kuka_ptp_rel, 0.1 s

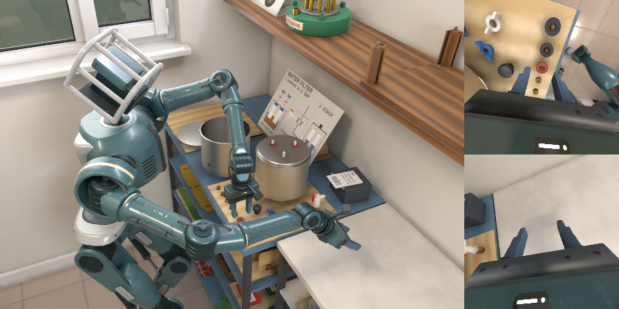R joints 83 28 -86 56 -107 38 15, 754 -182 134, 72 25 -64, 33 -94 0, 60. L joints 113 4 -125 95 -66 58 15, 416 -14 62, 0 0 -100, -88 -47 0, 44. Torso joints 381. Base. Camera 452 -1111 1108, -5 81 -59, 100 6 0

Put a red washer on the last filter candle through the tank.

L: PTP_REL {A1 -0.98, A2 -0.39, A3 -0.66, A4 -0.32, A5 -0.79, A6 -0.84, A7 0.32}
L: GRIP(40.0)
